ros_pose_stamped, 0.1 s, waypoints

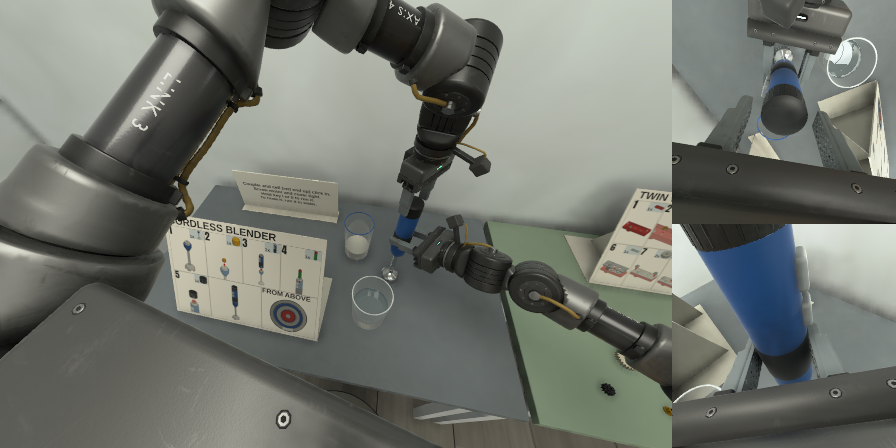R 550 21 210, 38 86 -34, 91 -41 0, 44. L 548 15 337, -1 1 -100, -90 44 1, 64. Base. Head 22 50. Camera 122 29 727, 59 24 -77, 37 -93 0
right_pose: {position: {x: 0.5497, y: 0.0206, z: 0.2100}, orientation: {x: -0.687, y: -0.447, z: -0.481, w: 0.311}}
right_gripper: {position: 0.0441}
left_pose: {position: {x: 0.5481, y: 0.0151, z: 0.3367}, orientation: {x: 0.527, y: -0.850, z: -0.004, w: 0.001}}
left_gripper: {position: 0.0638}
base: {forward: 0.0000, left: 0.0000, turn_left: 0.000}
head: {pan: 0.383, tilt: 0.874}

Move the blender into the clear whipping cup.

right_pose: {position: {x: 0.5496, y: 0.0200, z: 0.2098}, orientation: {x: -0.686, y: -0.446, z: -0.481, w: 0.314}}
right_gripper: {position: 0.0350}
left_pose: {position: {x: 0.5437, y: 0.0244, z: 0.3584}, orientation: {x: 0.527, y: -0.850, z: -0.002, w: 0.000}}
base: {forward: 0.0000, left: 0.0000, turn_left: -0.001}
head: {pan: 0.367, tilt: 0.871}
